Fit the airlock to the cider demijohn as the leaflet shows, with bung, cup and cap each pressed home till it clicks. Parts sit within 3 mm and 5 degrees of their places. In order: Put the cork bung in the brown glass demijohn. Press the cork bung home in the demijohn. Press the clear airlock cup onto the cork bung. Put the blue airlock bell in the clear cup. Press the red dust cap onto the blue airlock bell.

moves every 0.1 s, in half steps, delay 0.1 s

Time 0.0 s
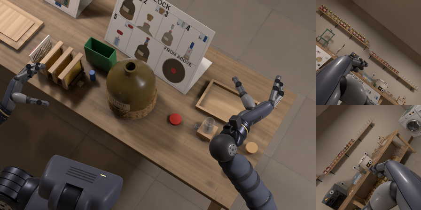C563 R579790415500502600600498500096t515488623i521606624m504606625r487607622l472604602e592850330 L423833432599495512513542410096t515512623i521394624m504394625r487393622l472396602e379903348

hold
Lm500502500
Li498500500m500519499r500511501l500502501
Li496500500m500544485r500542494l502524507
Li495500500m502554462r502563467l506554496
Lm502539457r503549448l507560467
Li498500500m502516471l504536455
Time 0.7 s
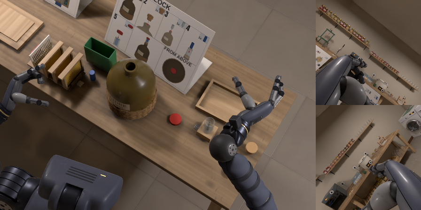C563 R579790415500502600600498500096t515488623i521606624m504606625r487607622l472604602e592850330 L423833432599495512513542410075t515512623i516395624m505449597r489452600l476440604e379903348

Ll501509467
Lm500501494r500500496l500499486
Lm500500495r500499495l501500495
Rm500498500 Ll501499497
Ri498500500m500481499r500489501l500498501 Lr500500498
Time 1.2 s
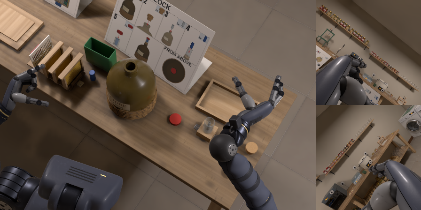C563 R579790415500502600600498500096t515488623i521606624m504606625r487607622l472604602e592850330 L423833432599495512513542410072t515512623i515394624m506457575r490460568l479462561e379903348

Ri496500500m500456485r500458494l502476507 Lr500500499
Ri495500500m502446462r502437467l506446496
Rm502461457r503452448l507440467
Ri498500500m502484471l505464455
Rl501491467
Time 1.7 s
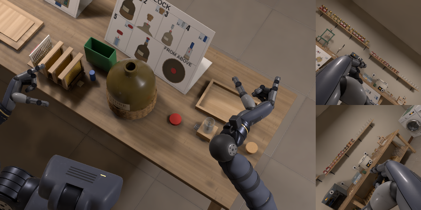C563 R579790415500502600600498500071t515488623i516604624m506545584r490540579l478540584e592850330 L423833432599495512513542410072t515512623i515394624m506457574r490460566l479461560e379903348

Rm500499494l500501486
Rt500501500i500499500m500500495r500500495l500501495 Lt500499500i500501500
R501510497496502501500t500509501i500491501l500501497 Lt500491502i500509502
R503526495490502501500t500514501i500491501 Lt500491501i500509501
R504548492484504501500t500508501i500492501 Lt500493501i500508501
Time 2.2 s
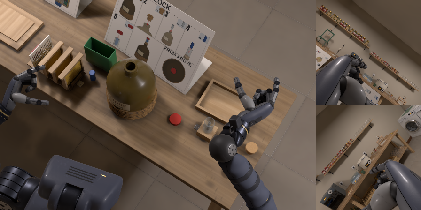C563 R579792414500504600600498500062t515494624i515599625m506543574r490540566l478539560e592850330 L423833432599495512513542410063t515507624i515400625m506457574r490460566l479461560e379903348

R508572487476508504500t500506500i500494500 Lt500495500i500505500
R508588485470510504500t500506501i500492501e505510471 Lt500499500i500501500
R508594485470510504500t500519500i500480500m500500497r500500498l501500498e506508466 Lt500485501i500515501m500500499r500500499l500500499
R509596484470510504500t499500500i500501500m500500501r500501500l501500500 Lt500498500i500501500m500500501r500499500l500501500
R511598482470508504500t500494499m500500501r500500501 Lt500487500i500513500m500500499r500500499l500500499
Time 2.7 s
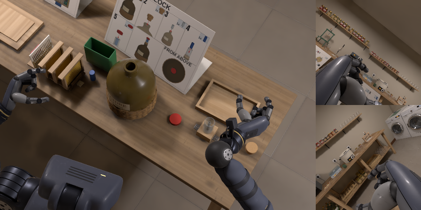C563 R581815411507529596600501492035t515511625i515581626m506543572r490540565l479539559e593853322 L423833432599495512513543410044t515495625i515414626m506457574r490460566l479461559e379903348

R509600482472508503500r500500501 Lt500505499i500494499m500500501r500500501l500500501
R509600482476508504500e499516465
R509598482478508503500t500499500e500512462
R508598480478506503500e498514463 Li500497500
R507598478480506503500e497514461
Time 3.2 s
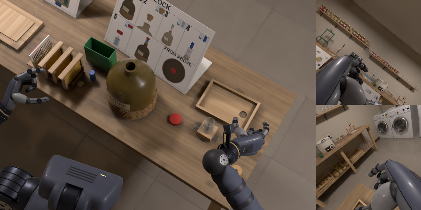C563 R584843405513551585599501484050t515502624i515592625m506543574r490540566l479539560e593858312 L423833432599495512513542410051t515498624i515409625m506457575r490460567l479461560e379903348

R505600477482506502500e495514461
R504598475484506503500e495512461
R503598472484504503500
R502598470486504503500
R502598470488504502500
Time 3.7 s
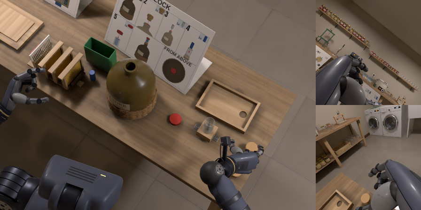C563 R585872398515564575598501480050t515502624i515592625m506543574r490540566l479539560e591862301 L423833432599495512513542410052t515499624i515408626m506457575r490460567l479461560e379903348

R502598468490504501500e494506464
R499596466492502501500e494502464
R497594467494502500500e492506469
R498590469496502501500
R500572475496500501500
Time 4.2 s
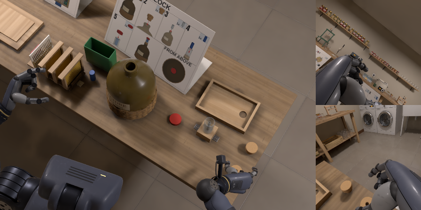C563 R585899389517570570597500477050t515502624i515592625m506543574r490540566l479539560e589864291 L423833432599495512513543410052t515499624i515408626m506457575r490460567l479461560e379903348

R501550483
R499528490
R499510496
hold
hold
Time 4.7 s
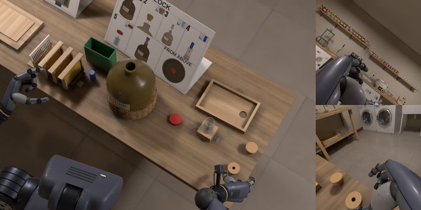C563 R585909385516571569597500477050t515502624i515592625m506543574r490540566l479539560e587865287 L423833432599495512513542410052t515499624i515408626m506457575r490460567l479461560e379903348

hold
R500500500
R497500503t500505500i500495500
R488504515500494500500
R475508532500488500500t500505500i500495500
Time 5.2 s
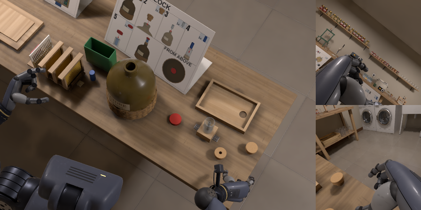C563 R585909386516571569597500478046t515505624i515589625m506543574r490540566l479539560e587866288 L423833432599495512513542410052t515499624i515408626m506457575r490460567l479461560e379903348

R462514551500480500500t500501500i499500500
R457520561500478500500t500505500i500495500m500500499r500500499l500500499
R471530556500486500500t500503500i500497500m500501500r499500500l500499500e483536537
R488538546500494500500t500504500i500495500m500500499l500500499e486528534
R499534534t500510499i500490499m500500498r500501498l500500498e485524524
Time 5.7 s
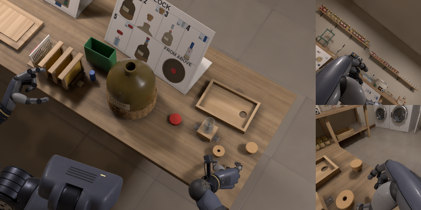C563 R576915400505571570600500492038t515510624i515583625m506544574r490540566l479539559e583875296 L423833432599495512513542410052t515499624i515408626m506457575r490460567l479461560e379903348

R499526523t499500500i500501500m500500501r501500500l500500501e488518515
R499514511t500497500i500504500r500500501l500500501
hold
hold
hold
R492500501
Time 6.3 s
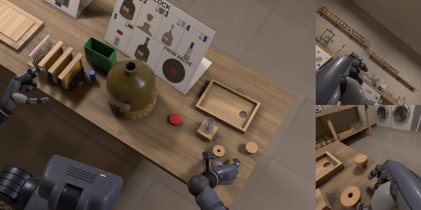C563 R576919404505571570600500493038t515510624i515583625m506544575r490540566l478539560e581879300 L423833432599495512513542410052t515499624i515408626m506457575r490460567l479461560e379903348

R482500502
R475500508
R476500517
R485500524
R493500528
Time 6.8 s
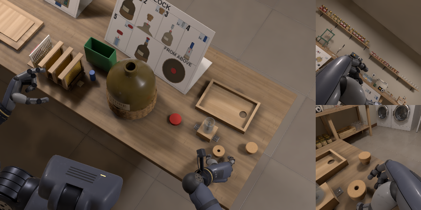C563 R571919407505571570600500493038t515510624i515583625m506544575r490540566l478539560e578882303 L423833432599495512513542410052t515499624i515408626m506457575r490460567l479461560e379903348

R498500524
R501500516
R501500508
hold
hold
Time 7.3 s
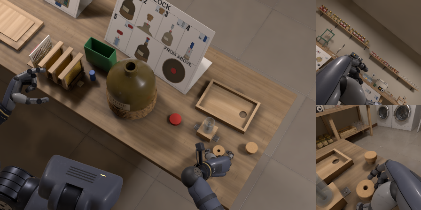C563 R570920412505571570600500493038t515510624i515583625m506544575r490540566l478539560e576884307 L423833432599495512513542410052t515499624i515408626m506457575r490460567l479461560e379903348

Rt500505500i500495500
Rt500513500i500488500
Ri500488500
Rt500503500i500496500
Rt501512498i502486497m500500498r500500499l501500499
Rt503532490i505468489m500500497r500500497l501500497
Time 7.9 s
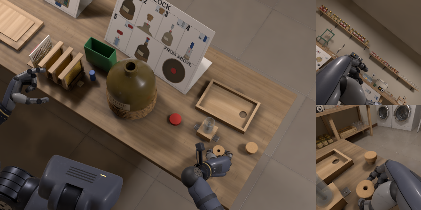C563 R570919412505571570600500493025t515519624i515575626m506544574r490540566l478539560e576884307 L423833432599495512513542410052t515499624i515408626m506457575r490460567l479461560e379903348

Rt505548478i507454477m500500497
Rt506548478i506454477m500500497r500500497l501500497
R500496500500498500500t507548477i505451474m500500497r500500497
R498482501t508546478m500500497l500500498
R494466500500496500500t507544479i508448473m500500497r500500497l500500498
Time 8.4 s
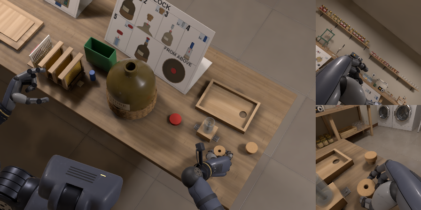C563 R570919412505571570600500493020t514525623i516576625m506544569r490540562l479539555e576884307 L423833432599495512513542410052t515499624i515408626m506457575r490460567l479461560e379903348

R477454501500488500500e516484503
R458446508500480500500t507542480m500500497r500501497l500501498e516482509
R442438516500476500500e509488520
R430432524500472500500m500500497r500501498l500501498e504492530
R424434532500468500500e500494542
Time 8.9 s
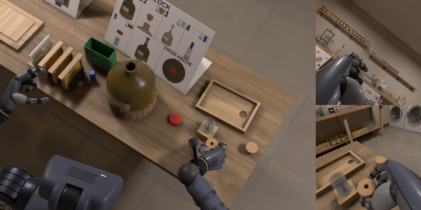C563 R559904414494571570600500509020t514525623i515577624m506544565r490541558l478540553e579881310 L423833432599495512513543410052t515499624i515408626m506457575r490460567l479461560e379903348

R424436538500468500500e496494552
R428436543501470502500t507543480i509447475m500501499r500501499l500501499e493494559
R431436547501470502500e488492565
R431436551500470500500e486488570
R435436556500470500500t506542480r499502499e483482575
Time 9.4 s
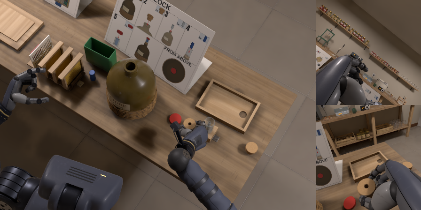C563 R538886426473571565593500538020t516526623i514577624m506545563r490542556l478541551e578879325 L423833432599495512513542410052t515499624i515408626m506457575r490460567l479461560e379903348

R436440560500472500500e481478576
R437440564500472500500e479474575
R440440565501472502500e476470573
R440440567503472501500e475468570
R440442567502472499500t503542480
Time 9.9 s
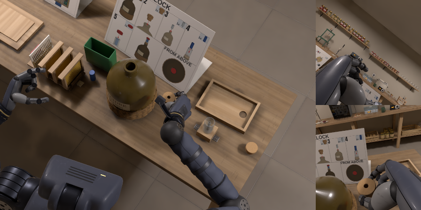C563 R520869443457571556579500561020t517526623i514577624m506545563r490543556l478542551e572872346 L423833432599495512513542410052t515499624i515408626m506457575r490460567l479461560e379903348

R440442567500472500500
R444444565500474500500
R448450560500476500500
R460462543501482502500
R473476526503490501500
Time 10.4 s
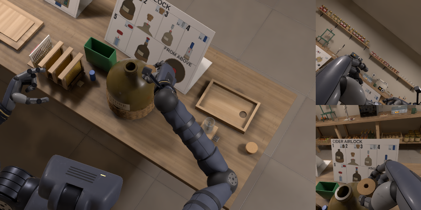C563 R504855460444571543561500579020t517526623i514577624m506545563r490543556l478542551e562862364 L423833432599495512513542410052t515499624i515408626m506457575r490460567l479461560e379903348

R487488513503496501500
R499496503500498500500t502541480i510446474
R502500499500500500500e508494497
hold
hold
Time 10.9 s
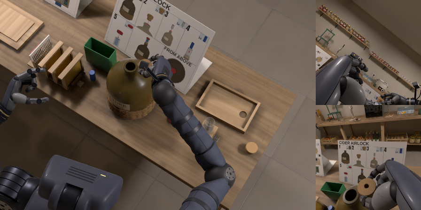C563 R501852462443571541558500581020t513526623i515578624m506545563r490543556l478542551e560858368 L423833432599495512513542410052t515499624i515408626m506457575r490460567l479461560e379903348

R485502507
R470504517
R451506525
R445510529t508541481
R457516523
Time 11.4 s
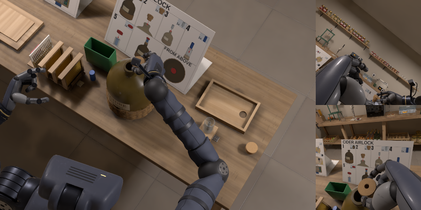C563 R494853467443571541558500581020t511527623i516578624m506545563r490543556l478542551e555858371 L423833432599495512513542410052t515499624i515408626m506457575r490460567l479461560e379903348

R475522515
R491524505t509541481
R498524501500500500500
R502528499
R500536500
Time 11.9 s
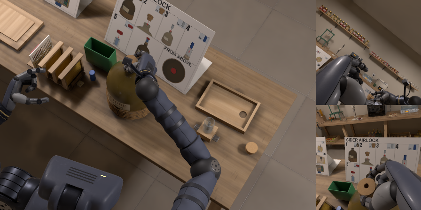C563 R489858469443570542558499581020t515526623i516578624m506545563r490543556l478542551e550860373 L423832432599495512513543410052t515499624i515408626m506457575r490460567l479461560e379903348

R499536503
Rt505544478i507448477
hold
hold
R499518504
R499506504e500488506
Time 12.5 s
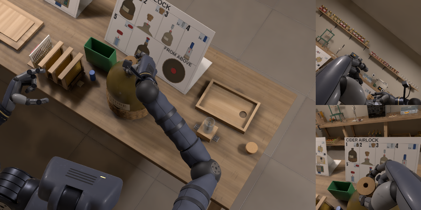C563 R489859469443570543558498581020t517526623i516578624m506545563r490543556l478542551e550861372 L423832431599495512513543410052t515499624i515408626m506457575r490460567l479461560e379903348

R497496505
R497488503
R498488501
hold
Rt504542479i509446476
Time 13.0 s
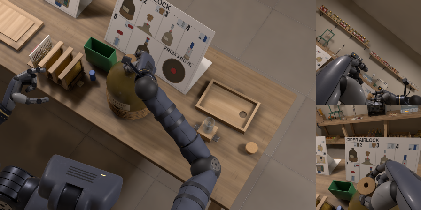C563 R488857469443571541558500581019t516527623i514579624m506545563r490543556l478542551e550859374 L423833432599495512513542410052t515499624i515408626m506457575r490460567l479461560e379903348

hold
hold
hold
R501500497
R501504497
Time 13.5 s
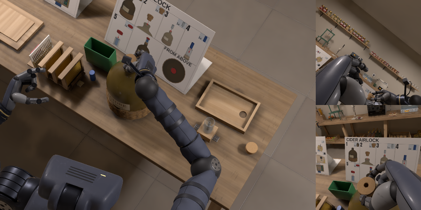C563 R488857469443571541558500581019t515527623i515579624m506545563r490543556l478542551e550858374 L423833432599495512513542410052t515499624i515408626m506457575r490460567l479461560e379903348

R501508497
R499514498
R499518498
R500520500
R499526503
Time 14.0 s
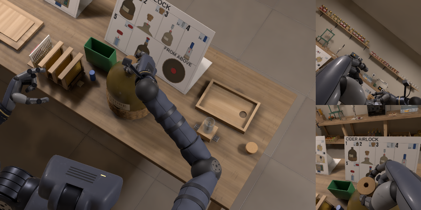C563 R489858468443571542559499581019t515527623i516579624m506545563r490543556l478542551e550860373 L423833432599495512513543410052t515499624i515408626m506457575r490460567l479461560e379903348

R499528503
R499528503
hold
hold
R499514504
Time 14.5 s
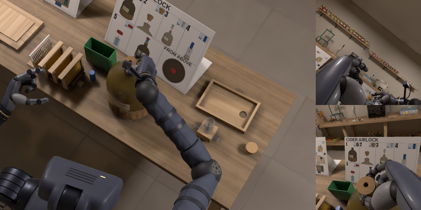C563 R489859468443570543559498581019t516527623i517579624m506545563r490543556l478542551e550861372 L423832431599495512513543410052t515499624i515408626m506457575r490460567l479461560e379903348

R499502504
R497500505
R498500501
R497502499t506541479
R497504499
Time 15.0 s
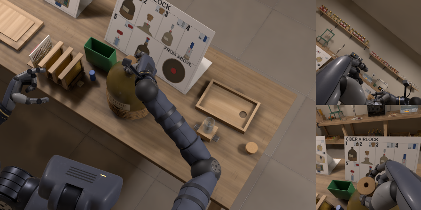C563 R489858468443571542559499581019t515528623i516579624m506545563r490543556l478542551e550860373 L423833432599495512513542410052t515499624i515408626m506457575r490460567l479461560e379903348

R497504499498500501500
R497506499
hold
R498504501
hold
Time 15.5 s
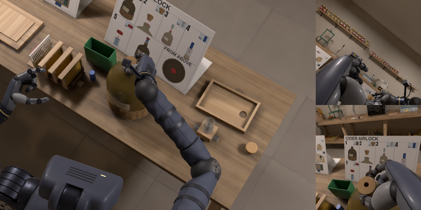C563 R488859468443571541559500581019t516528623i516580624m506545563r490543556l478542551e550860373 L423833432599495512513543410052t515499624i515408626m506457575r490460567l479461560e379903348

hold
R497504499
R497506499
R498508501
R500508500
hold
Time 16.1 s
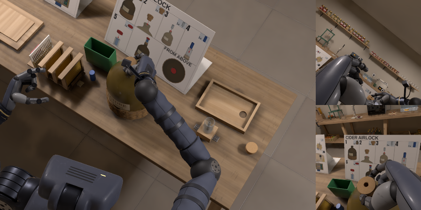C563 R488860468443571541559500581019t516528623i515580624m506545563r490543556l478542551e550861373 L423833432599495512513542410052t515499624i515408626m506457575r490460567l479461560e379903348

R497502499
hold
hold
R500504500
R500510500
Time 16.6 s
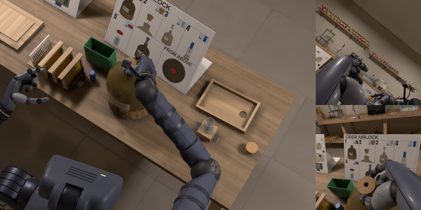C563 R488860468443571541559500581019t516528623i515580624m506545563r490543556l478542551e550861372 L423833432599495512513542410052t515499624i515408626m506457575r490460567l479461560e379903348

R501512502
R501508502
R500504500
hold
hold
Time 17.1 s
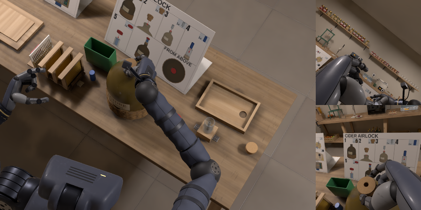C563 R488862468443571541559500581019t516528623i515580624m506545563r490543556l478542551e550862372 L423833432599495512513542410052t515499624i515408626m506457575r490460567l479461560e379903348

Rt502522492i503469493
Rt499500500i500499500
R500502500t500499500i500502500
Rt500498500i500503500
Rt500497500i500503500
Rt500491500i500505500m500499503r500499502l500499501
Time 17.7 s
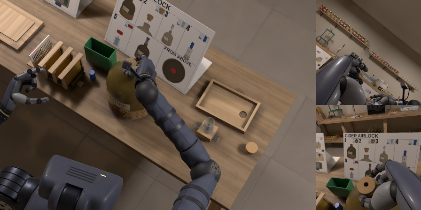C563 R488863468443571541559500581023t516526623i515583624m506545563r490543556l478542551e550862372 L423833432599495512513542410052t515499624i515408626m506457575r490460567l479461560e379903348

Rt500489501i500505501m500499507r501496504l501497503
Rm500498507r500499505l501498505
R501498502t499495501i500498501m500500506r500499503
R503498503i500495500m500500504r500501504
R504498505i500494500m500500503l500500502
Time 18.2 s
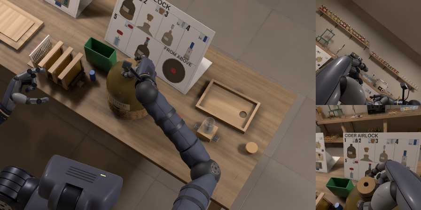C563 R488863468443571541559500581036t515514624i515588625m506543571r490541561l478539555e550862372 L423833432599495512513542410052t515499624i515408626m506457575r490460567l479461560e379903348

R504500505i500495500m500500502r500501503
R503492503r500500502l500500502e505490503
R503478501e504482507
R499470496r500499501l501500502
R491470486r500499501
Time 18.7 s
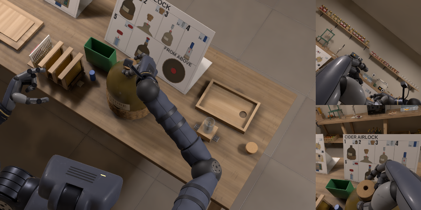C563 R489861469443571541559500581034t515513624i515581625m506543574r490541565l478539558e550860373 L423833432599495512513542410052t515499624i515408626m506457575r490460567l479461560e379903348

R483478476
R477490470
R480506473
R488520483
R497526492
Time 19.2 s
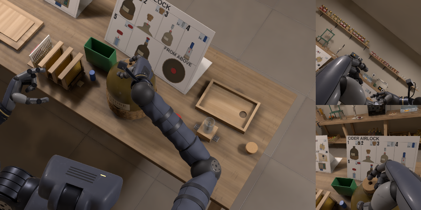C563 R485856463443571541559500581034t515513624i515581625m506543574r490540566l479539559e550860373 L423833432599495512513542410052t515499624i515408626m506457575r490460567l479461560e379903348

R499528498
R500536500
R497542503
R498542505
Ri497498501
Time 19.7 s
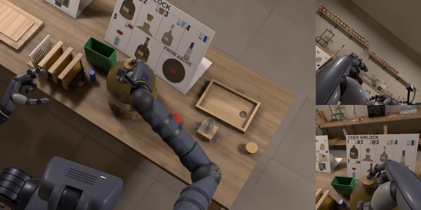C563 R485860462443569544559497581034t515513624i518582625m506543574r490540566l479539559e550864371 L423832431599495512513543411052t515499624i515408626m506457575r490460567l479461560e379903348

R496540508i496497501
hold
Ri495496500
R494530508t500491500i493506500e499494504
R494514508i492508500
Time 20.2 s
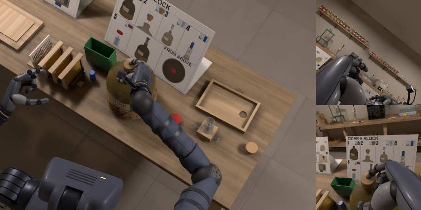C563 R485860461443569545559496581034t515513624i519582626m506543574r490540566l479539559e551865370 L423832431599495512513543411052t515499624i515408626m506457575r490460567l479461560e379903348

R497498510i493508500
R501482508i493509499
R511480501494504502500i495510498
R525490492498508501500i497509498
R539508478498514501500i501501499
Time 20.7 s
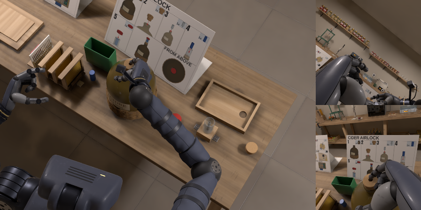C563 R485857462443571542560500580047t515504624i512590626m506543574r490540566l479539559e550861372 L422833432599495512513542410052t515499624i515408626m506457575r490460567l479461560e379903348

R557524468500522500500i503497500
R567538462501528502500i503496501e539530459
R575544460501530502500
R578546457500532500500i501499500
R578548457500532500500
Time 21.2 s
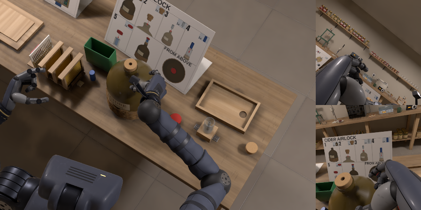C563 R501864454453570554576500566047t515504624i514590626m506543574r490540566l479539559e559868363 L423833432599495512513542410052t515499624i515408626m506457575r490460567l479461560e379903349

R576550457502532499500e529530448
R574550458502534499500e527526449
R574550458500534500500e523524450
R574550458500534500500e521524449
R574550458500534500500e519522449
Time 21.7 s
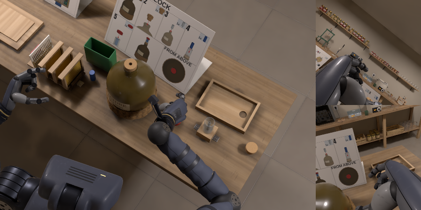C563 R524877442472569567592500539047t515504624i515589625m506543574r490540566l479539559e567876349 L423833432599495512513542410052t515499624i515408626m506457575r490460567l479461560e379903348

R575550460500534500500e517520450
R575548460500534500500e515518451
R574548458502534499500e513518451
R573546458502534499500e511516456
R569544462500532500500e508512461
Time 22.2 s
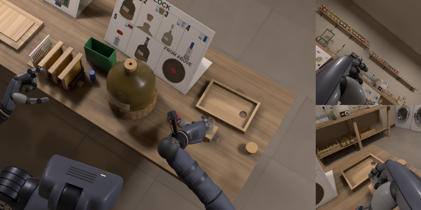C563 R545891430495568573600500507047t515504624i515589625m506543574r490540566l479539559e571881334 L423833432599495512513542410052t515499624i515408626m506457575r490460567l479461560e379903348

R555536471500526500500e505508471
R540526480500518500500
R523514488500510500500
R509506495
hold
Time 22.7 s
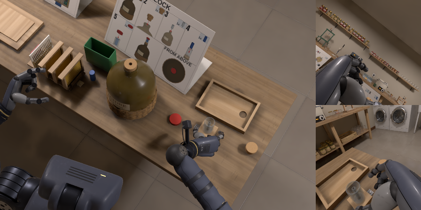C563 R559899423510568573599500486047t515504624i515589625m506543574r490540566l479539559e573884327 L423833432599495512513542410052t515499624i515408626m506457575r490460567l479461560e379903348

R498500501
hold
hold
R501512516t500504500i500495500
R505526532t500510500i500494500
R505532540t500504500i500494500
